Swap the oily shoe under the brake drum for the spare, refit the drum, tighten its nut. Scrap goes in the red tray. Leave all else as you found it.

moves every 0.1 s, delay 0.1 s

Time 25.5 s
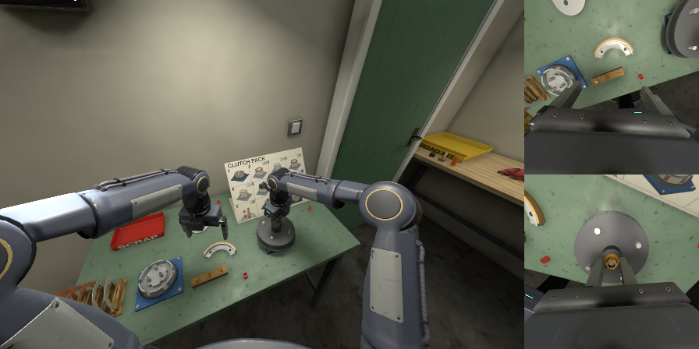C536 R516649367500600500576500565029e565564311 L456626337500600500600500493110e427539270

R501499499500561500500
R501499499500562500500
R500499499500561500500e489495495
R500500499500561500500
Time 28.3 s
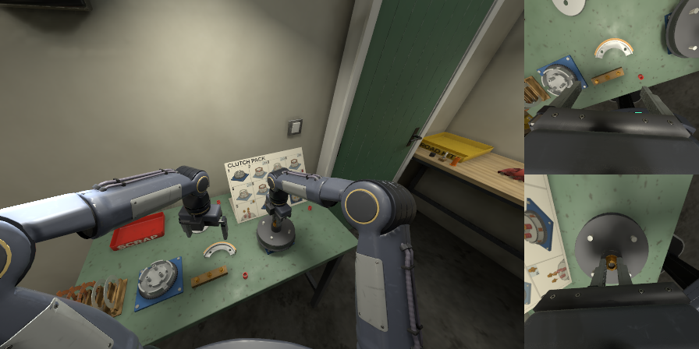C536 R516648367500600500558500419018e553557305 L456626337500600500600500493110e427539269

R501499497500438500500
R501499497499438500500
R501499497499437500500
R501499497500438500500
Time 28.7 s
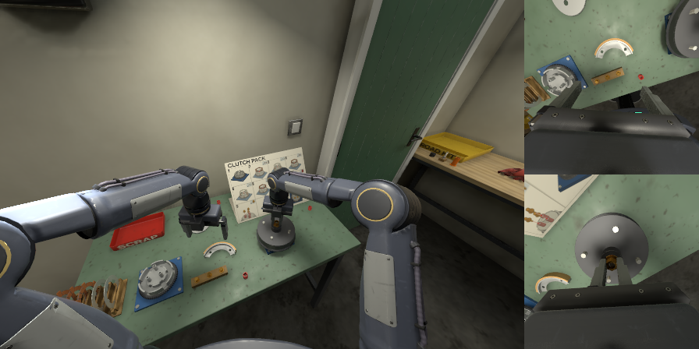C536 R516648367500600500600500492018e560560308 L456626337500600500600500493110e427539269

R501499497500438500500
R501499497499437499500e514512508
R502499497499438499500
R502499497500437500500
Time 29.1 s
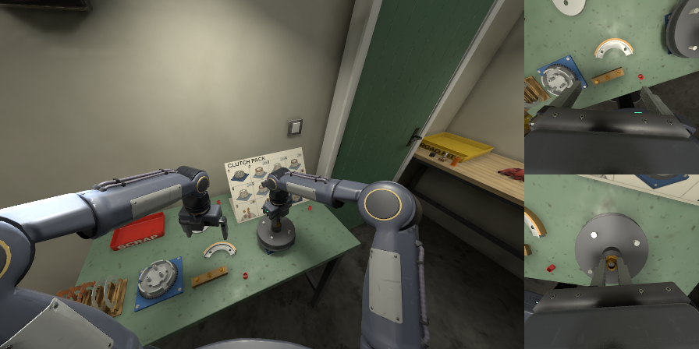C536 R516648367500600500563500578018e566565311 L456626337500600500600500493110e427539269

R502499497500437500500
R502499498500437499500
R502499498500438499500
R502499498500437499500e511515508
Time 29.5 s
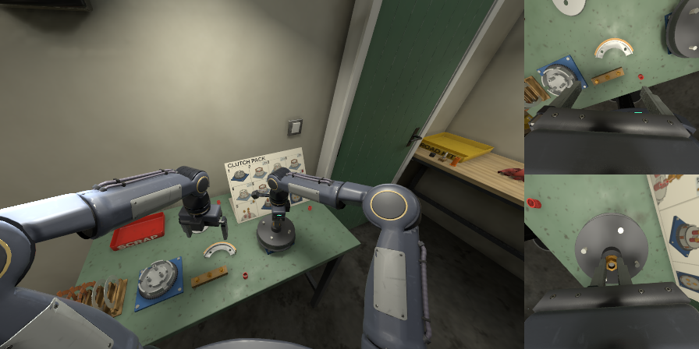C536 R516648367500600500480500598018e570569313 L456626337500600500600500493110e427539269

R502499498500437500500
R502499498500438500500
R502499498500437499500
R502500498500438500500
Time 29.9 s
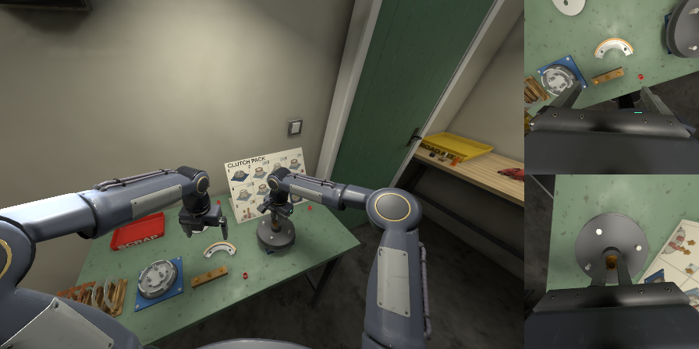C536 R516648367500600500412500547018e574574315 L456626337500600500600500493110e427539269

R502500499500441500511
R502500499500462500500
hold
hold
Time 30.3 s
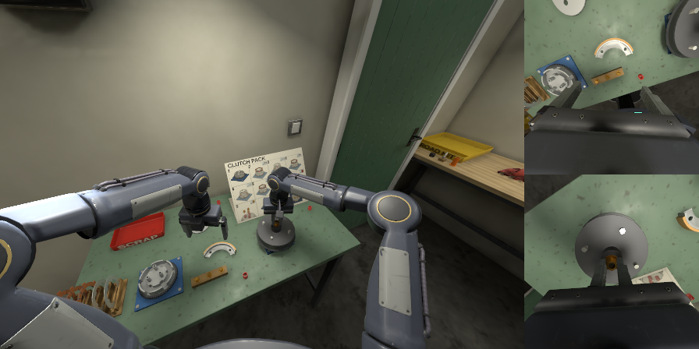C536 R516648367500600500400500494018e575577317 L456626337500600500600500493110e427539269

R501499499500500500500
hold
hold
hold
R500499499500524500500e498499500
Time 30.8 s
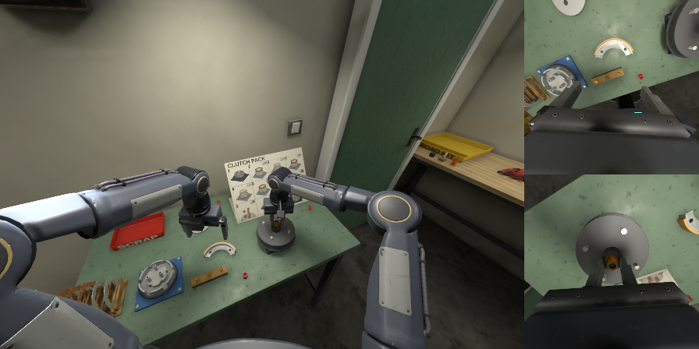C536 R516648367500600500400500493029e575577317 L456626337500600500600500493110e427539270

R500500499500548500500
R500499499500561500500
R500499499500561499500
R500499499500562499500e492490496
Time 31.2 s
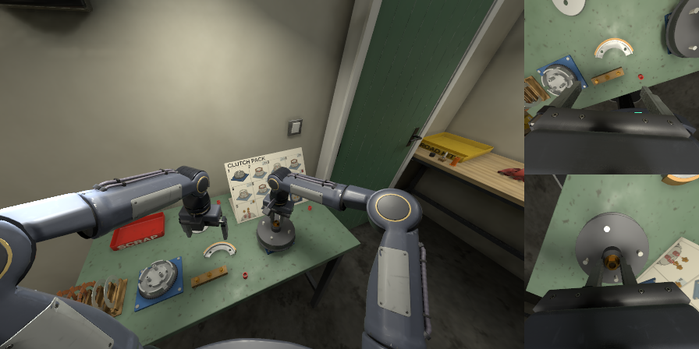C536 R516648367500600500417500555029e574574316 L456626337500600500600500493110e427539270

R500499499500561500500
R501500499500561500500
R501500499500561500500
R500499499501562500500
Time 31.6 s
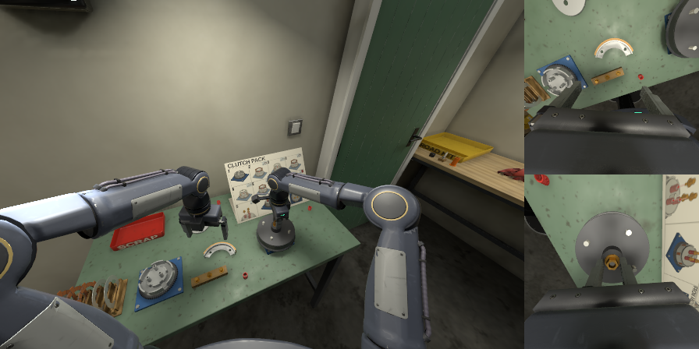C536 R516649367500600500488500599029e570570314 L456627337500600500600500493110e427539270

R500499499500562500500e491491495
R500499499500562500500
R500499499500563500500
R500499498500561500500
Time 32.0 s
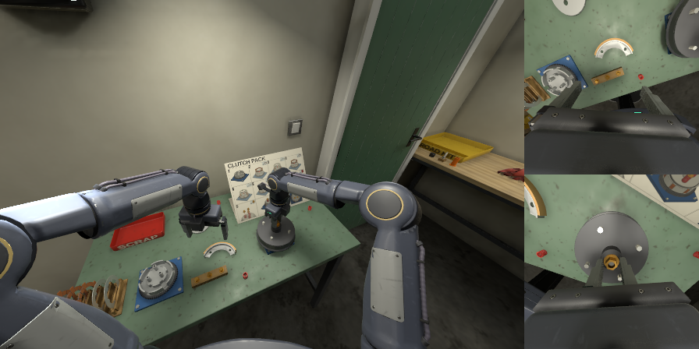C536 R516649367500600500568500573029e566565311 L456627337500600500600500493110e427539270

R500499499500562500500
R501499499500561500500e489494495
R501499499500562500500
R501500499500561500500
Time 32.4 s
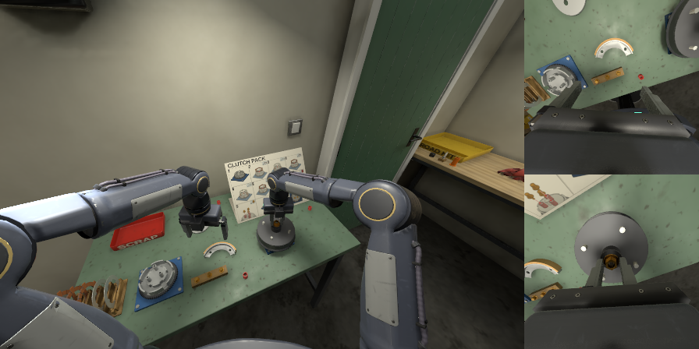C536 R516648367500600500600500494029e561561309 L456626337500600500600500493110e427539270

R500499499500561500500
R500499499500562500500
R500499499500561500500
R500499499500562500500e487495496
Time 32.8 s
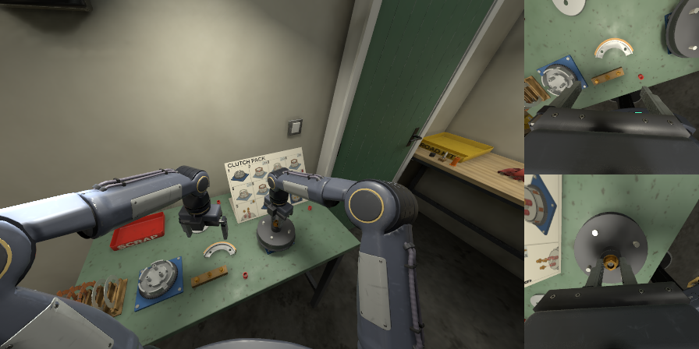C536 R516648367500600500551500414029e553557305 L456626337500600500600500493110e427539270

R501499499500561500500
R501499499500562500500
R501500499500558500500
R500499499501538499500
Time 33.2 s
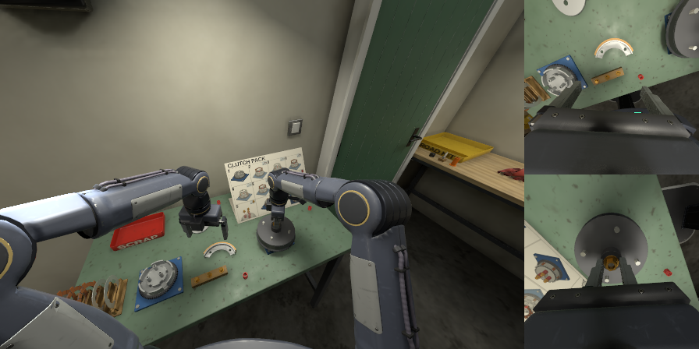C536 R516648367500600500468500405029e548556303 L456626337500600500600500493110e427539270

hold
R500499499500502500500
hold
R501500499500500500471
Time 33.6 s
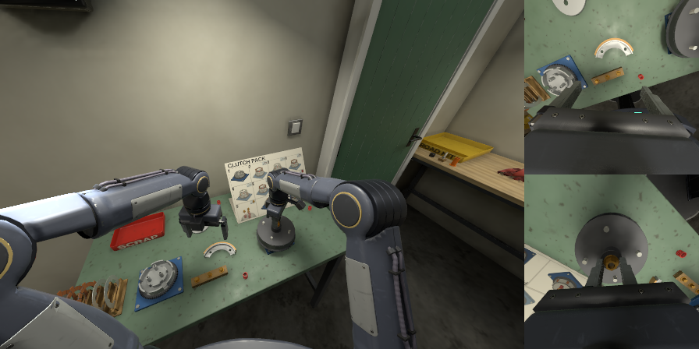C536 R516648367500600500456500410029e546555303 L456626337500600500600500493110e427539270

hold
hold
hold
R500499498500496500500
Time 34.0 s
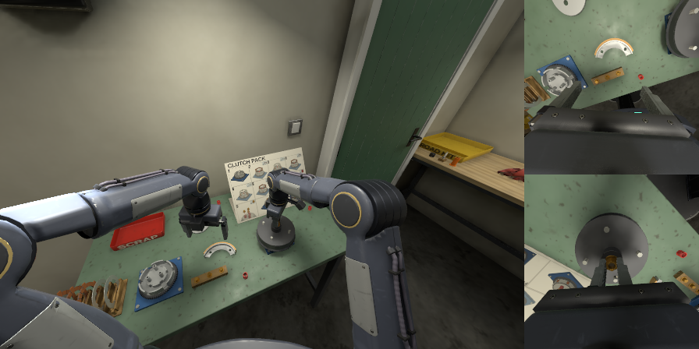C536 R516649367500600500456500410018e546555303 L456626337500600500600500493110e427539270

R500498498500477500500
R500498498500456500500
R500497498500445500500e518505507
R500496498500441500500
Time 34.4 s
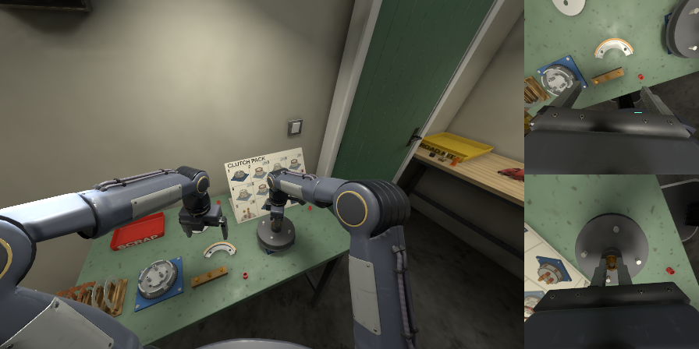C536 R516648367501600500505500400018e550556304 L456626337500600500600500493110e427539269

R500496498499442500500
R500495498499440500500
R500495498500440500500
R500495497500442500500
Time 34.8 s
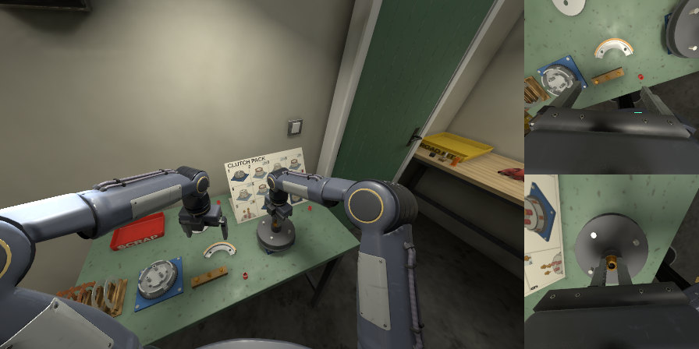C536 R516648367500600501576500435018e556559306 L456626337500600500600500493110e427539269

R500495497499441500500
R501495497499441500500
R501495497499442500500
R501495497499441500500e515511507
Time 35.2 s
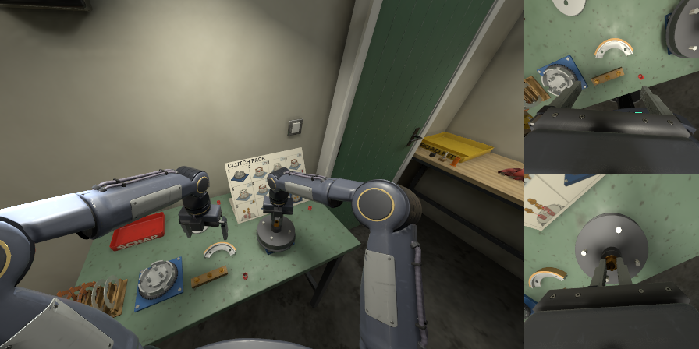C536 R516648367500600501599500512018e561561308 L456626336500600500600500493110e427539269

R501495497499441500500
R501495497500442500500
R502495497500442500500
R502495497499441499500
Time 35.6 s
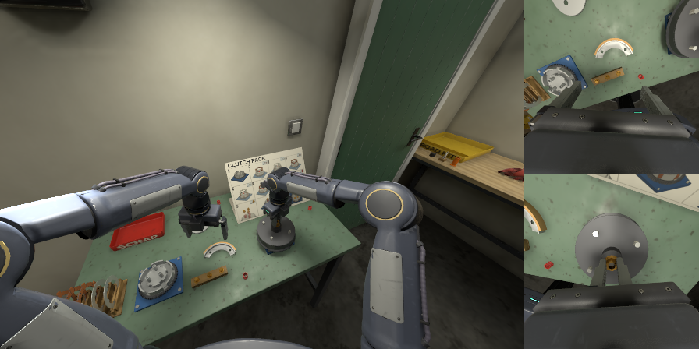C536 R516648367499600501568500574018e565564310 L456626336500600500600500493110e427539269

R502495497500440499500
R502495497500442500500e511512507
R502495498500441500500
R502495498500441500500
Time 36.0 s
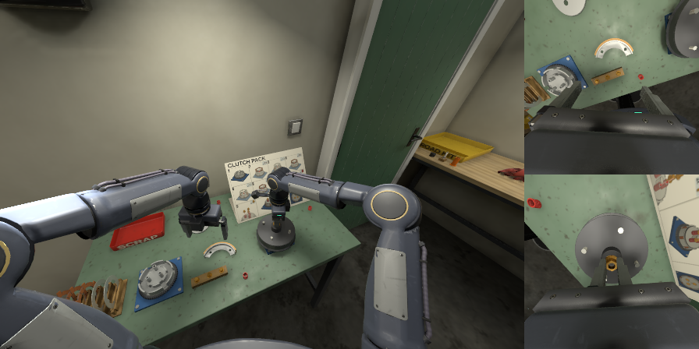C536 R516648367499600500491500600018e570568312 L456626336500600500600500493110e427539269

R502495498500441499500
R502495498500442499500
R502495498500442500500
R502495499500445500500e508513506
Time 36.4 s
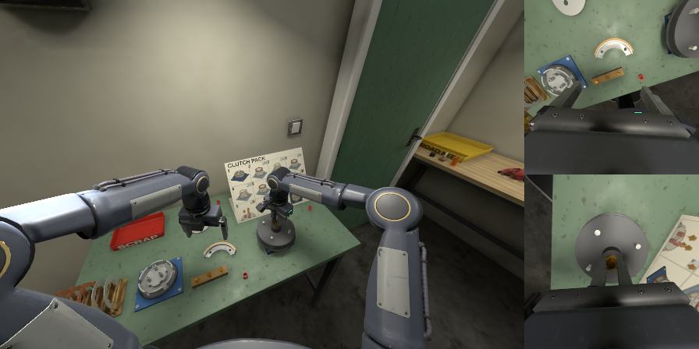C536 R516648366500600500421500561018e573572314 L456626337500600500600500493110e427539269

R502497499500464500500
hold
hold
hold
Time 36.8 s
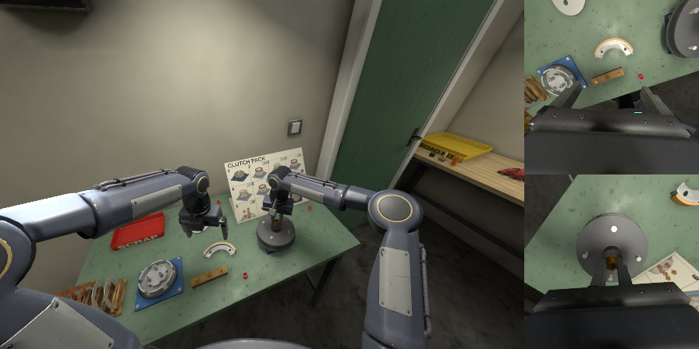C536 R516647367500600500403500524018e575576316 L456626337500600500600500493110e427539269

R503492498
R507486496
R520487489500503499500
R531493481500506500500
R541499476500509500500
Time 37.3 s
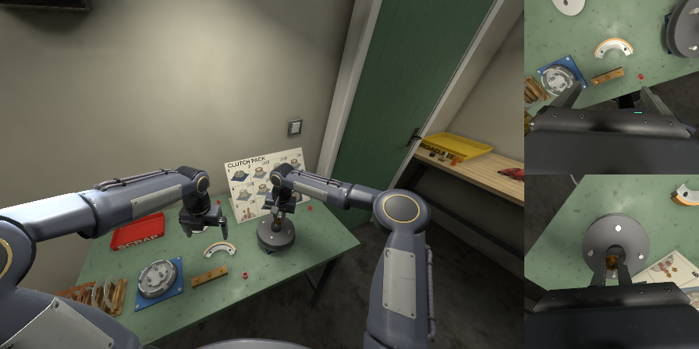C536 R521643364501600500403501526019e581571311 L456626337500600500600500493110e427539269

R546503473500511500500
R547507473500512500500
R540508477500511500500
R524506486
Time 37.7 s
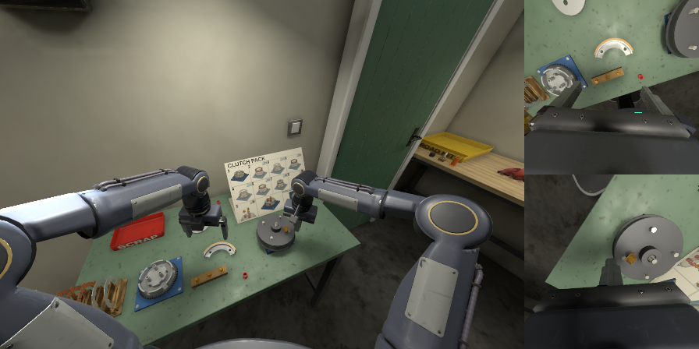C536 R539645354500600500409500541000e593565298 L456626337500600500600500493110e427539270

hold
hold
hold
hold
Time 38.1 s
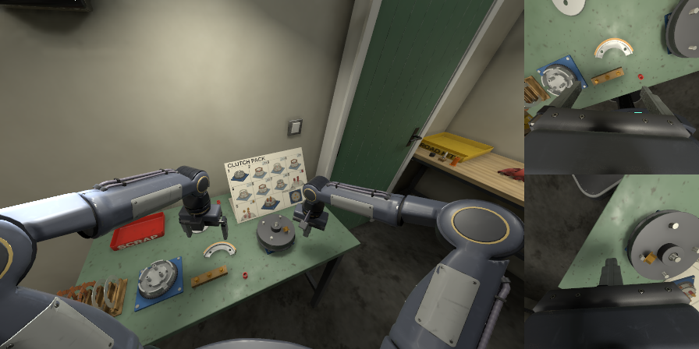C536 R543646352500600500410500544000e594564297 L456626337500600500600500493110e427539270

R493499503500517500540
R487499507500535500500
R484499509500547500500
R486498508500551500500
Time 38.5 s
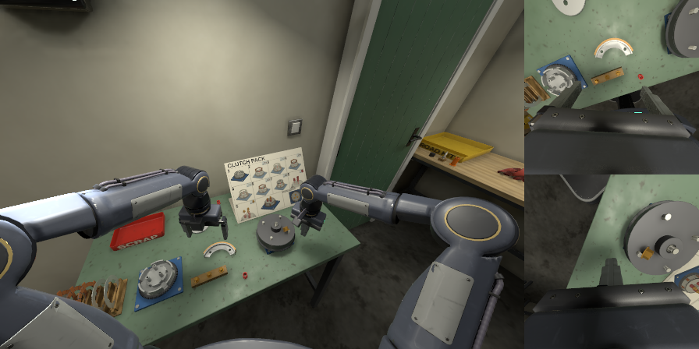C536 R540646354500600500428500569000e589563299 L456626337500600500600500493110e427539270

R487498507500552500500
R488498507500551500500e483497506
R488499507501552500500e484498507
R488499508501552500500
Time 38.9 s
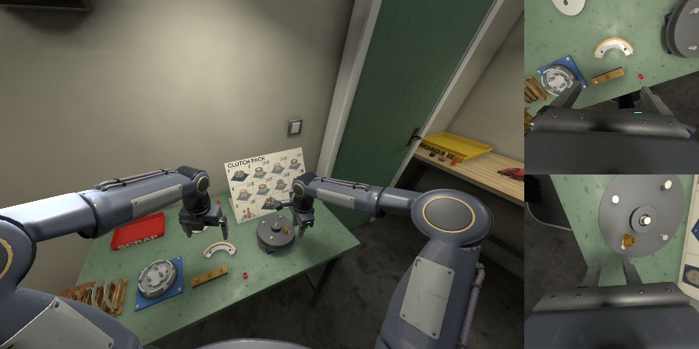C536 R535646357500600499483501599040e583561301 L456626337500600500600500493110e427539270

R487499507500551500500
R487499507500550500500
R487498507500546500500
R487498508500541500500
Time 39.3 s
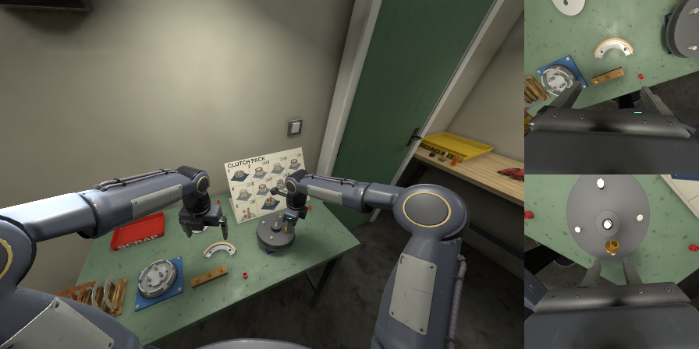C536 R530646360500600500553500585040e576560303 L456626337500600500600500493110e427539270

R491499505500525500500
R497500501500510500500
hold
R501499499
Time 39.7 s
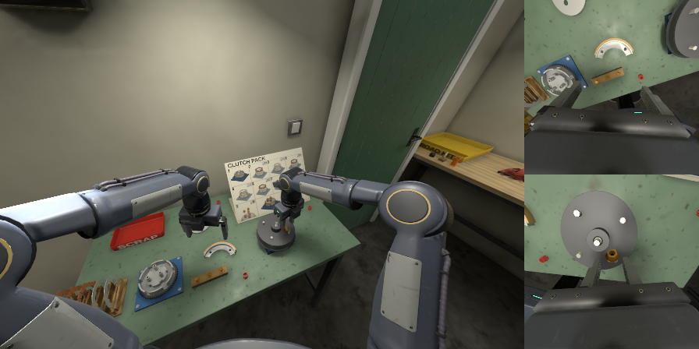C536 R526646363500600500582500558040e571559305 L456626337500600500600500493110e427539270

R500500499
R500508499
R500517499
R501521500
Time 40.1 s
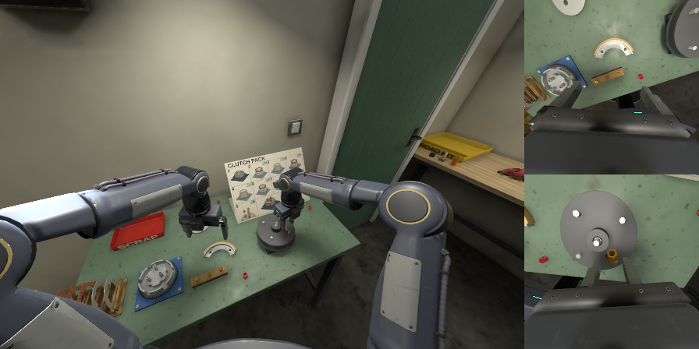C536 R526647363500600500582500558040e571560305 L456626337500600500600500493110e427539270

R501520499
R500514499
R500506499
R500501499
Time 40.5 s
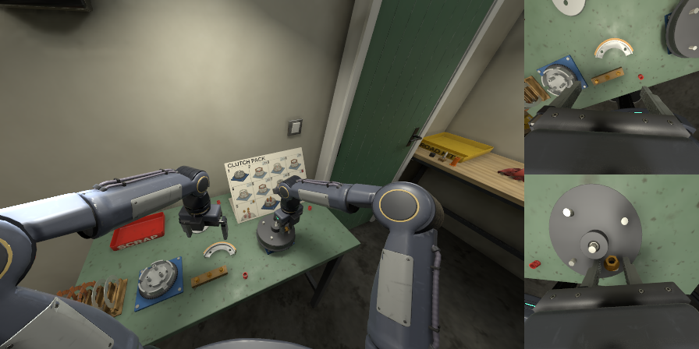C536 R526655363500600499582500558040e570562308 L456626337500600500600500493110e427539270

hold
hold
R500499499501500500460
hold
hold
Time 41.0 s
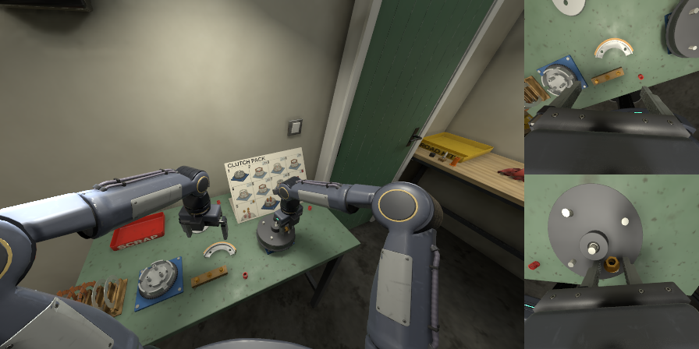C536 R526655363500600500582500558040e570562307 L456626337500600500600500493110e427539270

hold
hold
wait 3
R501492499
R502484498
